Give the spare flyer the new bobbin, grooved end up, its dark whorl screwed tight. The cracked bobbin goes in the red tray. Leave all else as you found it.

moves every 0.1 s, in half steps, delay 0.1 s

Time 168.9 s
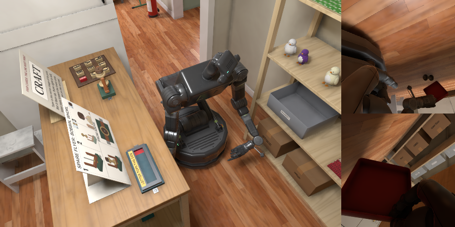C549 R429905421409491461537520409000t513539624i522549624m506553624r490543555l478542551e476831493 L579890478416483449531407480052t515499625i515408626m506456574r490459566l479461559e598830557

R502496501528490540500
R502498501528490540500
R502502501528490538500
R501506503529490537500
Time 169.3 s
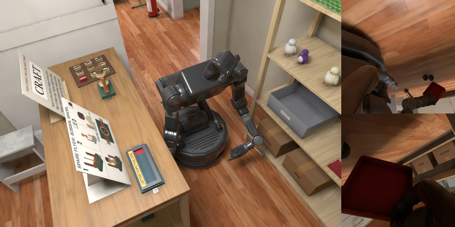C549 R430904421417474450534547419000t513539624i522549624m506553624r490543555l478542551e475831493 L579890478416483449531407480052t515499625i515408626m506456574r490459566l479461559e598830557

R499508502528490534500
R496508505527492531500
R493506508521498523500
R489504511515502516500t506536481i496482490m498481488
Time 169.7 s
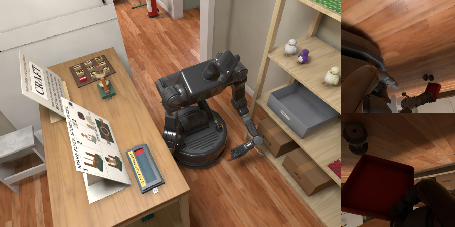C549 R430906421427467440525569432000t513539624i522549624m506552624r490543555l478542551e475831494 L579890478416483449531407480052t515499625i515408626m506456574r490459566l479461559e598830557

R493502508
hold
R500498500500500500500
hold
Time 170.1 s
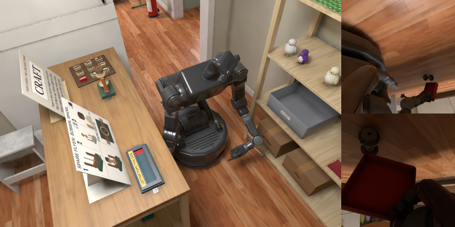C549 R429906422428466439520574436000t514539624i522549624m507552624r490543555l478542551e475831493 L579890478416483449531407480052t515499625i515408626m506456574r490459566l479461559e598830557

hold
R499496502
R498496506 B501500500
R497498507 B503500501
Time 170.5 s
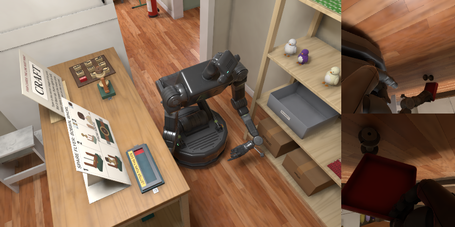C549 R429906422428466439520574436000t514539624i522549624m507552624r490543555l478542551e475831494 L579890478416483449531407480052t515499625i515408626m506456574r490459566l479461559e598830557

R496498511 B505500501
R495498513 B507500500
R494498517 B508500499
R491496518 B510499500
